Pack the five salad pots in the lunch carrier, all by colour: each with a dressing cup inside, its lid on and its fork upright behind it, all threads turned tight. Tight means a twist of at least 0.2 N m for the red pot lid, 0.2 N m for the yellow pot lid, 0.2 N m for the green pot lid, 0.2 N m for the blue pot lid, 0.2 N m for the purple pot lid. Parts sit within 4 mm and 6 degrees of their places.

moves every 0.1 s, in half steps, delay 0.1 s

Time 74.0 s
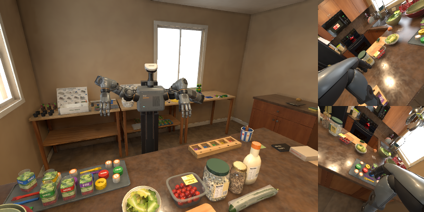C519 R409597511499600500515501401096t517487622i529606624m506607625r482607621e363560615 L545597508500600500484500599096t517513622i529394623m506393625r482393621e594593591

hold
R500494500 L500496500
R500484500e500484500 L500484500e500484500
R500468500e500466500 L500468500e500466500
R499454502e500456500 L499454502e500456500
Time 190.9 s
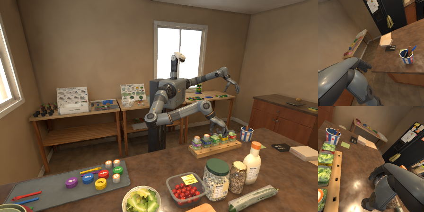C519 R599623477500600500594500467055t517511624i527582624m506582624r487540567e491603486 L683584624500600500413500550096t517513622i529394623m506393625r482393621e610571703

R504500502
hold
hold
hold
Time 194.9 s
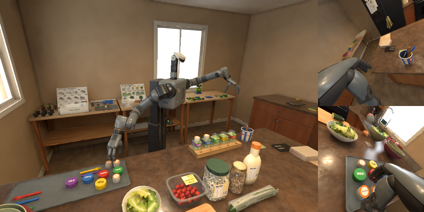C519 R434652460500600500467500406060t517508624i527584625m506585624r487540567e457615571 L683584624500600500414500550096t517513622i529394623m506393625r482393621e611572702

R497532490i500499500m500499500
R498536495t500507500i500497500m500497500r500500498
R501534498t500501500i500499500m500499500r500500499
R502526501t500504500i500497500m500497500
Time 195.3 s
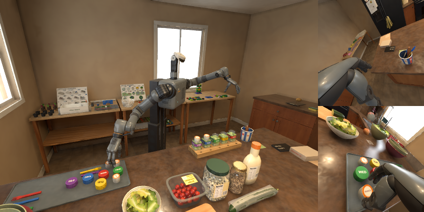C519 R433659458501600500467500406050t517515624i527581625m506581624r487540566e458616569 L683584623500600500414500550096t517513622i529394623m506393625r482393621e611572702

R499516502t500498500i500501500m500501500r500500501
R500508500i500501500m500501500
R500502500i500501500m500501500
R500500500
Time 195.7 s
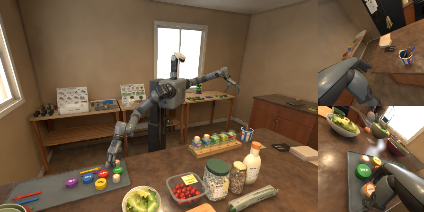C519 R434662458501600500467500406051t517514624i527581625m506581624r487540566e459618569 L683584623500600500414500550096t517513622i529394623m506393625r482393621e611572702

hold
Rt500503500i500497500m500497500
Rt500505500i500495500m500495500
Rt500505500m500495500
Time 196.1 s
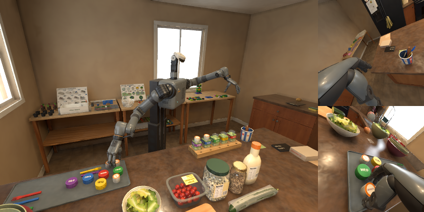C519 R433662458500600500467500406046t517515624i526578625m506578624r487540566e459618569 L683584623500600500414500550096t517513622i529394623m506393625r482393621e611572702

Rt500504500i500495500m500495500
Rt500504500i500495500m500495500
Rt500504500i500495500m500495500
Rt500504500i500495500m500495500
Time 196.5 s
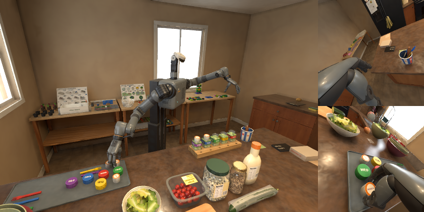C519 R433662458500600500467500406037t517519624i526573625m506573624r487540566e459618569 L683584623500600500414500550096t517513622i529394623m506393625r482393621e611572702

Rt500499500i500495500m500501500
Rt500502500i500499500m500499500
Rt500506499i500499500m500498499r500500499
Rt501510498i500499499m500496499r500500497
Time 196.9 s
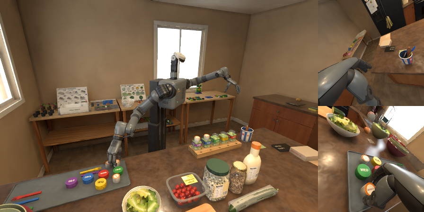C519 R433662458500600500467500406035t517520624i526571625m506572625r487540566e459618569 L683584623500600500414500550096t517513622i529394623m506393625r482393621e611572702

Rt500507499m500497499
R500496500t500507499i500497499m500496499r500500497
R505472498r500500497
R515446495500498500500t501507499i500496500m500495499r500500497
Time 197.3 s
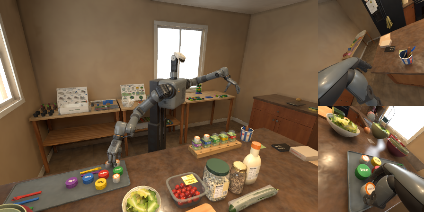C519 R434661458501600500467501406034t517521623i526571624m506572625r487540563e459618569 L683584623500600500414500550096t517513622i529394623m506393625r482393621e611572702

R540436492500490500500r500500497
R568440487500482500500t501508499r500500497
R598452477502478501500
R619464473502476501500i500496499r500501498
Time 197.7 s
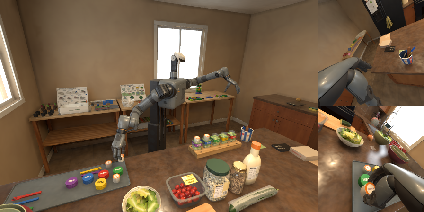C519 R444649456500600500476500403033t517521624i526570625m506571625r487540559e456615569 L683584624500600500414500550096t517513622i529394623m506393625r482393621e611572702

R631472471500474500500r500501498
R631472469498472499500t500510498m500495498
R631472471501472498500i500495499r500501499
R630470473501470498500
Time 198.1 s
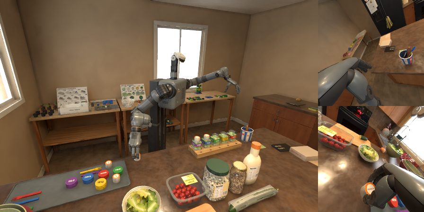C519 R472643450500600500495500400033t517521624i526570625m506571624r487541557e456617561 L683584623500600500414500550096t517513622i529394623m506393625r482393621e611572702

R632470474501468498500t501510498r500501499
R631472476500468500500
R630472482500468500500e504500422
R632472489499466497500
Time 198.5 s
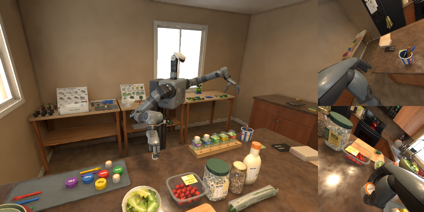C519 R504636445499600501521501402032t517522623i526570625m506571624r486542556e457618542 L683584623500600500414500550096t517513622i529394623m506393625r482393621e611572702

R633474498499464497500
R635478508501462498500
R633484518500460500500
R632490526498460499500
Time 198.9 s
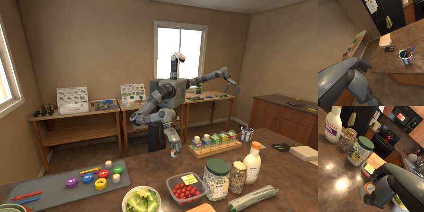C519 R533632447499600501547501412032t517522623i526570625m506571624r486542556e462618525 L683584623500600500414500550096t517513622i529394623m506393625r482393621e611572702

R629492538499460497500
R628492546501460498500
R624492555501460498500
R621492564501460498500
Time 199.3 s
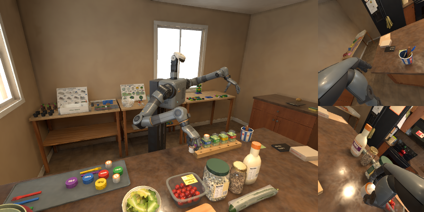C519 R560630457499600501571501429032t517522623i526570625m506571624r486542556e470618512 L683584623500600500414500550096t517513622i529394623m506393625r482393621e611572702

R615492573501460498500
R611492578501462498500
R609492581501462498500
R608490585501464498500
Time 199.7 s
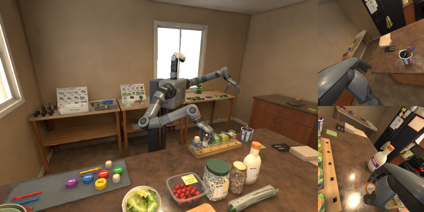C519 R581629471499600501586501449032t517522623i526570625m506571624r486542556e479617503 L683584623500600500414500550096t517513622i529394623m506393625r482393621e611572702

R607492587502464496500
R609494588502466496500
R610494586501466498500
R610494586501468498500
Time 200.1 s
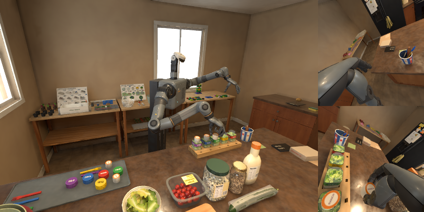C519 R603628490499600501596501473032t517522623i526570625m506571624r486542556e496617494 L683584623500600500414500550096t517513622i529394623m506393625r482393621e611572702

R609496588501470498500
R608496590502472496500
R608496590502472496500
R607496587501474498500
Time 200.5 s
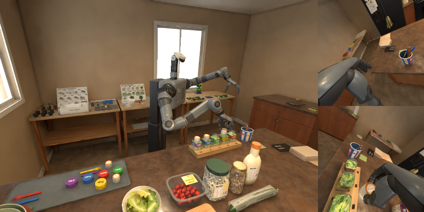C519 R629627511499600501600501497032t517522623i526570625m506571624r486542556e526616492 L683584623500600500414500550096t517513622i529394623m506393625r482393621e611572702

R604496584501474498500
R597500579501476498500
R576512563503482497500
R553522545503488497500
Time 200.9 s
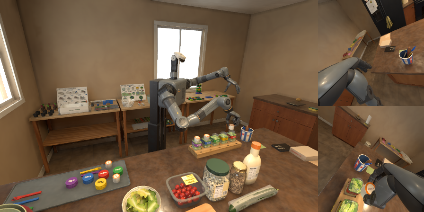C519 R648628527499600500599501514032t517522623i526570625m506571624r486542556e546613497 L683584624500600500414500550096t517513622i529394623m506393625r482393621e611572702

R527518524
R508506507501498498500
hold
hold
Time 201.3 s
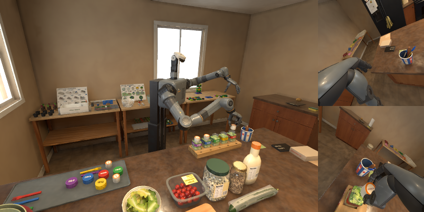C519 R652631530499600501599501516032t517522623i526570625m506571624r486542556e548613499 L683584623500600500414500550096t517513622i529394623m506393625r482393621e611572702

R500512506501500498500
R500524511499500497500
R501526509
R500520504
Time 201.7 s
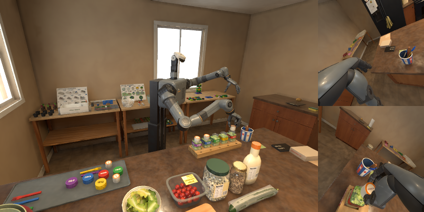C519 R652634531500600501599500516032t517522623i526570625m506571624r486542556e547614500 L683584623500600500414500550096t517513622i529394623m506393625r482393621e611572702

R500520500
R498522499
R500522500
R500522500
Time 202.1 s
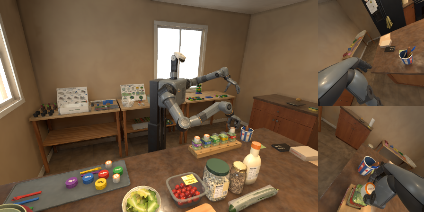C519 R652638531501600501599499516032t517522623i526570625m506571624r486542556e546616501 L683584623500600500414500550096t517513622i529394623m506393625r482393621e611572702

R500520500
R500516500
hold
hold
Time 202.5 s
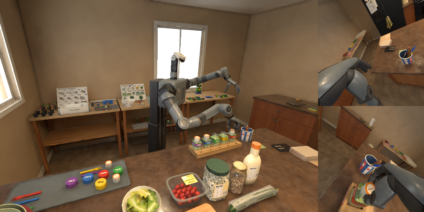C519 R652642531501600501599499516032t517522623i526570625m506571624r486542556e545617501 L683584623500600500414500550096t517513622i529394623m506393625r482393621e611572702

Rt501508499i500496499m500497500
R500500500t500503500i500499500m500499500
R500496500t500499500i500501500m500501500
R497488497t500499500i500502500
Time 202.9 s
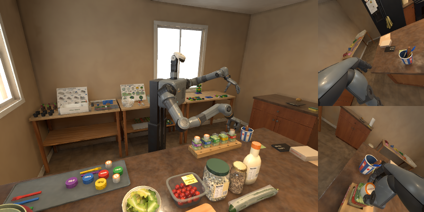C519 R652642531501600501599499516034t517520624i526570625m506571624r486542556e545617501 L683584623500600500414500550096t517513622i529394623m506393625r482393621e611572702

R487468488500504500500t500498500i500502500m500502500
R472452478500508500500t500498500i500502500m500502500
R446460458500512500500t500495500i501506500m500506500r500499502
R420480437500518500500t500490500i501512500m500511500r500499505
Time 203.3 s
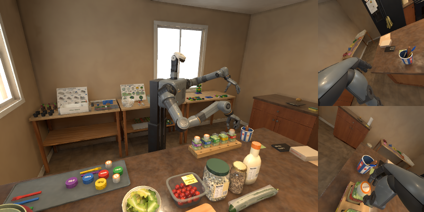C519 R648635528501600501599499513039t517518624i526573625m506574624r486542556e544616499 L683584624500600500414500550096t517513622i529394623m506393625r482393621e611572702

R403494421502522501500t500489500i501512500m500511500r500499505
R395500414502524501500m500508500r500499505
R392502410500526500500t500496500r500499505
R392502410499528502500r500499505
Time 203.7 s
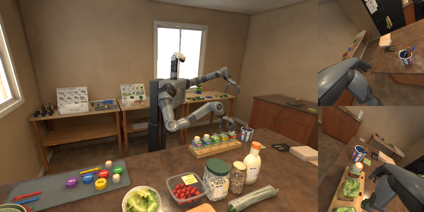C519 R627633511501600501600499496061t517508624i527585625m506585624r487541562e524618494 L683584623500600500414500550096t517513622i529394623m506393625r482393621e611572702

R391502412499530502500
R391504412499532502500
R389504412501532503500
R391502412501534503500
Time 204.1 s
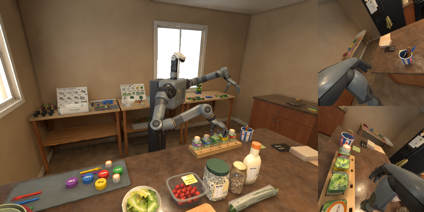C519 R605634492501600501597499474063t517507624i527586625m506586624r487540566e499617493 L683584623500600500414500550096t517513622i529394623m506393625r482393621e611572702

R391502412499536502500
R392504410499538502500e419498549
R389506412499542502500e431502554
R388508415499544502500
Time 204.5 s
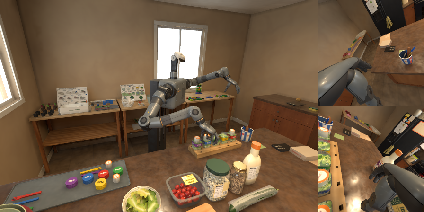C519 R582634473501600501586499450063t517507624i527586625m506586624r487540566e479615501 L683584623500600500414500550096t517513622i529394623m506393625r482393621e611572702

R384508420500544500500
R379508427500544500500
R373510435501546503500
R369510444501548503500
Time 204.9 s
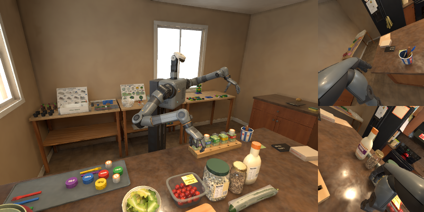C519 R557635456502600500566499425063t517507624i527586625m506586624r487540566e466615513 L683584623500600500414500550096t517513622i529394623m506393625r482393621e611572702

R367512455501548503500
R364512464499548502500
R359510475499548502500
R359510486501548503500
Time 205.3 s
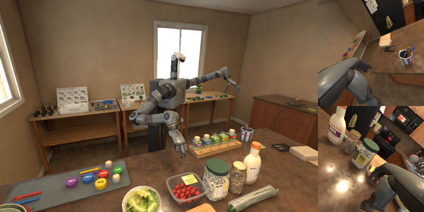C519 R530637447501600500537500407063t517507624i527586625m506586624r487540566e458616527 L683584623500600500414500550096t517513622i529394623m506393625r482393621e611572702

R359512496502546501500
R360512503500544500500e482492575
R360516510499544502500
R359518516501542503500
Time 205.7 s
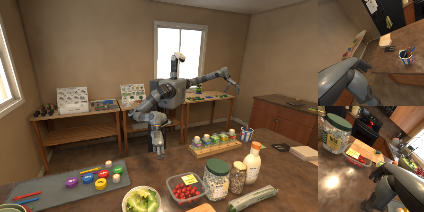C519 R496639446501600500500500400063t517507624i527586625m506586624r487540566e453615547 L683584623500600500414500550096t517513622i529394623m506393625r482393621e611572702

R362522519502542501500
R363522518502540501500
R366522517499538502500e517512544
R365522518499536502500e523518533
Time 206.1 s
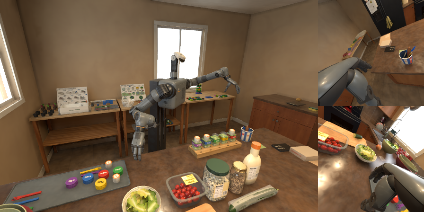C519 R470643449501600500474501403063t517507624i527586625m506586624r487540566e453615557 L683584623500600500414500550096t517513622i529394623m506393625r482393621e611572702

R365522518502536501500
R365522518502534501500
R367522519501532503500
R373522520499532502500
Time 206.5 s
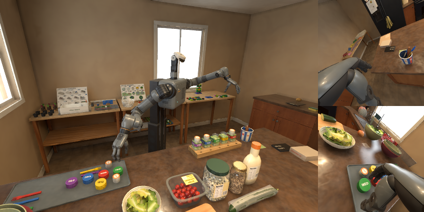C519 R441647453501600501451501413063t517507624i527586625m506586624r487540566e456616562 L683584623500600500414500550096t517513622i529394623m506393625r482393621e611572702

R399526515499526502500
R429528510500518500500
R464518503499510502500
R489506500
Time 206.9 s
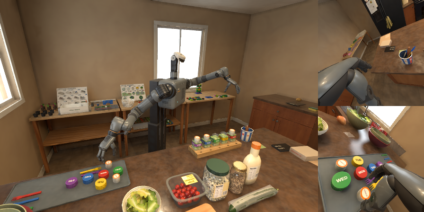C519 R421652455501600500436501423063t517507624i527586625m506586624r487540566e455616562 L683584623500600500414500550096t517513622i529394623m506393625r482393621e611572702

hold
hold
R501516503t500504500i500495500m500495500
R501532503502500501500
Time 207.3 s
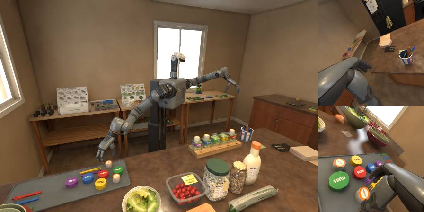C519 R421653455500600500436500423063t517507624i527586625m506586624r487540566e456616562 L683584623500600500414500550096t517513622i529394623m506393625r482393621e611572702

R501538503t500504500m500495500
R503534499t500504500i500498500
R502526501i500498500m500498500
R500516500t500501500i500499500m500499500
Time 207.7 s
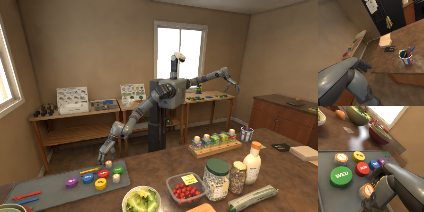C519 R421660456500600501436501423053t517512624i527581625m506581624r487540566e457618562 L683584623500600500414500550096t517513622i529394623m506393625r482393621e611572702

R500508500t500501500i500499500m500499500
R500502500i500501500m500501500
hold
hold
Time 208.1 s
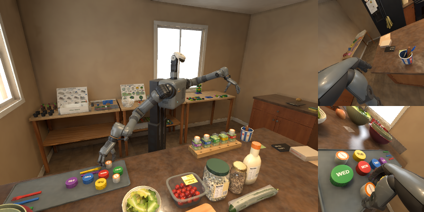C519 R421662456500600501436500423051t517513624i527580625m506580625r487540566e458619562 L683584623500600500414500550096t517513622i529394623m506393625r482393621e611572702

Rt500505500i500495500m500495500
Rm500495500
Rt500505500m500495500
Rt500504500i500495500m500495500
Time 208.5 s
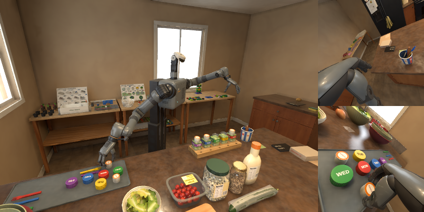C519 R421662456500600501436500423042t517517624i526576625m506576624r487540566e458619562 L683584623500600500414500550096t517513622i529394623m506393625r482393621e611572702

Rt500504500i500495500m500495500
Rt500504500i500495500m500495500
Rt500505500i500495500m500495500
Rt500500499i500497500m500501500
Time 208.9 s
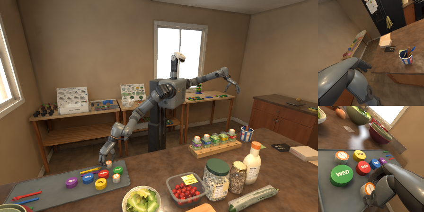C519 R421662456500600501436500423035t517520624i526571625m506572625r487540566e458619562 L683584623500600500414500550096t517513622i529394623m506393625r482393621e611572702

Rt500504499m500499499
Rt500509498i500497499m500497499r500500498
Rt501512498i500496499m500495499r500500497
hold
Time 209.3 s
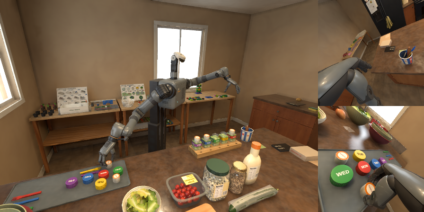C519 R421662456500600501436500423034t517521623i526570625m506571624r487540565e458619562 L683584623500600500414500550096t517513622i529394623m506393625r482393621e611572702

R503484499i500494499m500494499r500500497
R509456499500498500500r500500497
R528438496500490500500
R557436493500482500500m500495498r500500497e484480508
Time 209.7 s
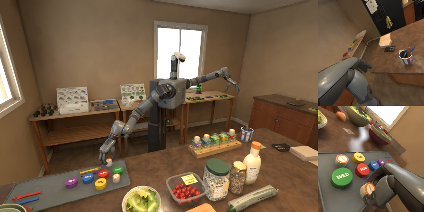C519 R423656455500600501437500422032t517522623i526570625m506570625r487540561e457618562 L683584623500600500414500550096t517513622i529394623m506393625r482393621e611572702

R590446487500476500500
R617460483500472500500
R632472478501468498500r500501498
R636474478501466498500
